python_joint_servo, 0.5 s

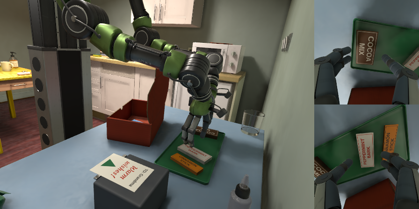R joints -16 25 53 38 -62 106, 597 -10 69, -1 -2 -100, -24 -97 2, 65, tips 0 -41 145, 12 40 147, -12 40 147. L joints 2 16 67 40 -77 87, 580 171 71, 7 2 -100, 14 -99 -1, 70, tips 0 44 146, 12 -43 147, -12 -43 147. Torso joints 838. Base. Camera 748 -566 358, -46 83 -31, 86 51 7
right.servo_j([-0.285, 0.438, 0.918, 0.667, -1.074, 1.858])
right.gripper.move(0.065)
right.move_thumb(0.000, -0.041, 0.145)
right.move_index(0.012, 0.040, 0.147)
right.move_middle(-0.012, 0.040, 0.147)
left.servo_j([0.030, 0.273, 1.170, 0.692, -1.347, 1.526])
left.gripper.move(0.070)
left.move_thumb(0.000, 0.044, 0.146)
left.move_index(0.012, -0.043, 0.147)
left.move_middle(-0.012, -0.043, 0.147)
torso.move(0.838)
base.move(0.000, 0.000, 0.000)

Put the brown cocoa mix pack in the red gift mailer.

right.servo_j([-0.285, 0.466, 0.817, 0.692, -1.013, 1.814])
right.gripper.move(0.064)
left.servo_j([0.031, 0.292, 1.085, 0.704, -1.295, 1.481])
left.move_thumb(0.000, 0.045, 0.146)
